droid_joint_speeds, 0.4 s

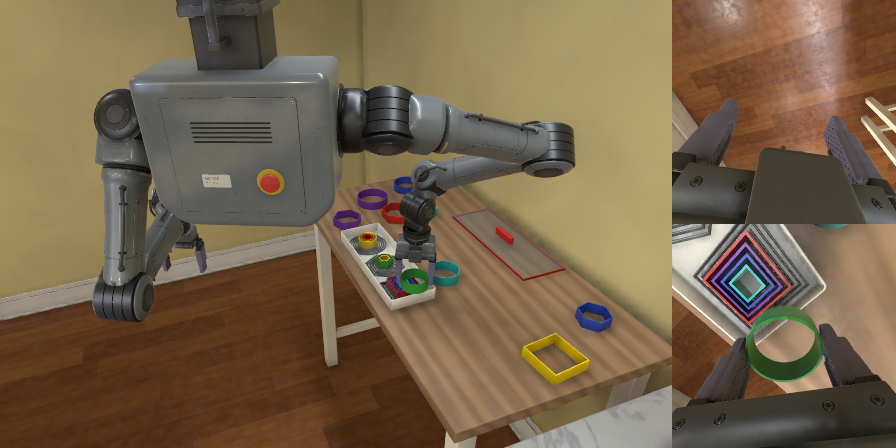R joints 47 71 -90 127 -62 -35 -40, 244 -310 954, 0 0 -100, -5 -100 0, 71. L joints -33 2 6 132 27 -100 -30, 231 317 971, 0 0 -100, 0 -100 0, 94. Torso joints 608. Base. Camera -834 -284 1753, 85 14 -51, 13 -99 -5

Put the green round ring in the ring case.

[0.23, -0.59, 0.17, -0.52, -0.39, 0.21, 0.20, 0.27, 0.00, 0.00, 0.00, 0.00, 0.00, 0.00, 0.00, 0.00, 0.000, 0.000, 0.000, 0.000]
